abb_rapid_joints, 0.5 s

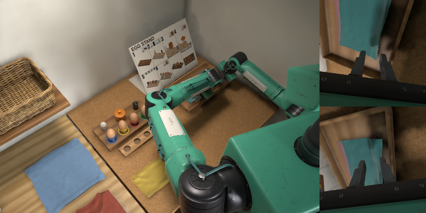R joints 41 23 -33 74 -141 78 -90, 747 -237 62, 34 15 -93, -86 -36 -37, 30. L joints 72 0 -99 64 56 -77 5, 678 -62 57, 32 15 -93, -87 -35 -36, 30. Torso joints 719. Base. Camera -76 412 1070, 58 -21 -79, -33 -94 1
T_ROB_R: MoveAbsJ [41.2,23.0,-33.4,73.6,-141.4,78.3,-90.4], vmax, fine, tool0;
T_ROB_R: g_MoveTo 29.6;
T_ROB_L: MoveAbsJ [72.4,-0.2,-98.6,64.0,55.7,-76.9,4.9], vmax, fine, tool0;
T_ROB_L: g_MoveTo 29.8;
Set_torso [718.9];
Set_base [0.0,0.0,0.0];

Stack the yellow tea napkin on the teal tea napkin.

T_ROB_R: MoveAbsJ [43.7,22.9,-34.2,73.2,-140.2,84.0,-89.7], vmax, fine, tool0;
T_ROB_L: MoveAbsJ [73.1,0.5,-96.0,64.6,59.6,-78.6,2.5], vmax, fine, tool0;
